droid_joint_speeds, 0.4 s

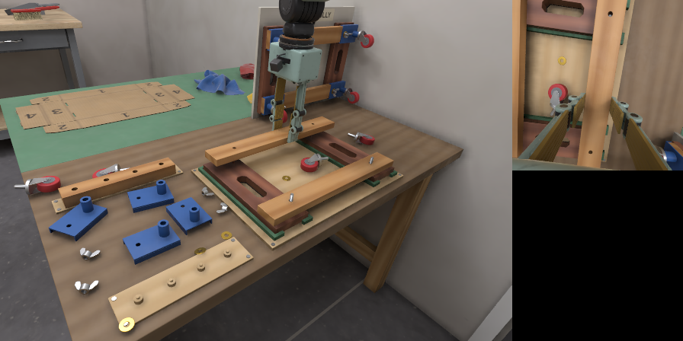R joints 13 59 72 0 49 78, 969 -210 889, 0 0 -100, 100 0 0, 57. Torso joints 180. Base. Camera 358 417 1297, 64 -55 -54, -62 -78 7

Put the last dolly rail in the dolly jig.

[0.00, 0.02, 0.00, 0.00, -0.02, 0.00, 0.74, 0.000, 0.000, 0.000, 0.000]
